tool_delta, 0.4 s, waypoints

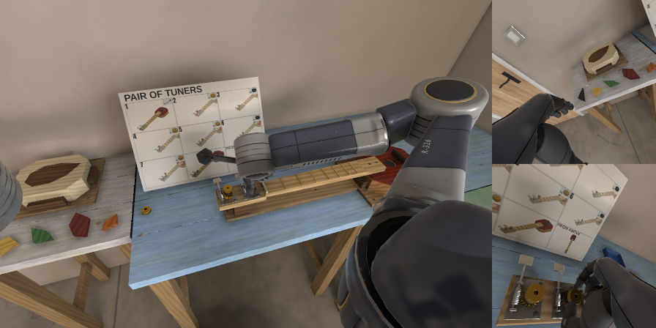R 16 471 415, 0 100 0, 15 0 99, 9, tips 18 29 106, 18 64 108, 7 43 68, -9 40 60, -21 40 54. L -537 303 43, 0 100 0, 53 0 -85, 96, tips 15 12 123, 21 -106 124, 4 -106 125, -13 -107 122, -28 -104 102. Base. Camera 1371, 0 68 73, 100 0 0

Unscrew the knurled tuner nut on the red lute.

R500502500500500416491t499504498i501493497m500501496r500501498l500501497 L501500500 B500500500
